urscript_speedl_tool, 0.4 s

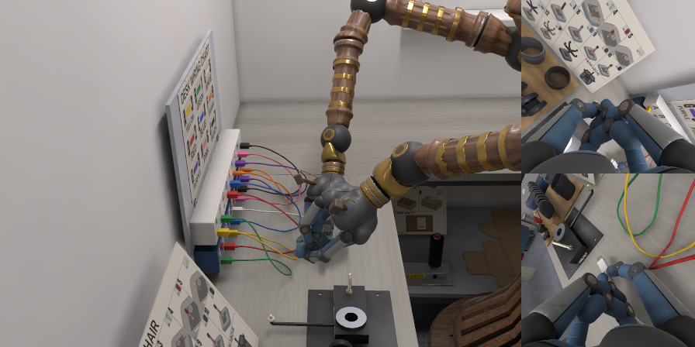R 117 907 1240, -16 69 -71, 15 73 67, 0, tips 0 27 136, 11 -2 176, 0 -26 94, -11 -2 177. L 31 717 952, -77 63 -6, -63 -77 -6, 0, tips 0 -26 137, -7 -17 162, 0 26 94, 5 -2 164. Base. Camera 962, -3 49 87, 100 6 0

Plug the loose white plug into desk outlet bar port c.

speedl(in_tool([0.011, -0.021, -0.017, 0.01, 0.14, 0.11]), a=5) # right
rq_move(255) # right
set_thumb([0.000, 0.000, 0.000]) # right
set_index([0.000, 0.000, 0.000]) # right
set_middle([0.000, 0.000, 0.000]) # right
set_ring([0.000, 0.000, 0.000]) # right
speedl(in_tool([0.000, 0.000, 0.000, 0.00, 0.00, 0.00]), a=5) # left
rq_move(255) # left
set_thumb([0.000, 0.000, 0.000]) # left
set_index([0.000, 0.000, 0.000]) # left
set_middle([0.000, 0.000, 0.000]) # left
set_ring([0.000, 0.000, 0.000]) # left
set_base([0.000, 0.000, 0.000])
